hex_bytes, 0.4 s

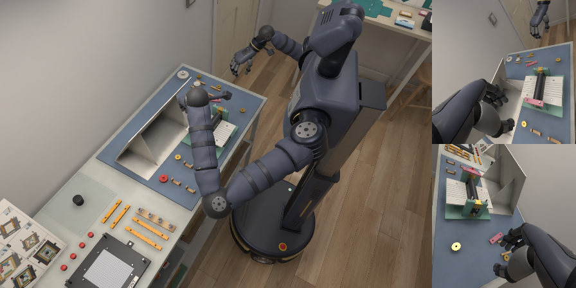R 163 1008 1136, 0 100 -1, -95 0 -32, 35, tips 15 22 125, 21 72 125, 4 72 126, -13 72 122, -27 74 110. L -47 852 727, 0 100 0, 27 0 -96, 34, tips 15 -23 125, 21 -72 125, 4 -71 126, -12 -72 122, -27 -74 109. Base. Camera 1194, 3 82 57, 100 -4 0

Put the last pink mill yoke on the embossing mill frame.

7D49489648097F1499A238008008008008008007FF8047F3800800800800800800800800800800800800A52800800800800800800800800800800800800800800800800800800
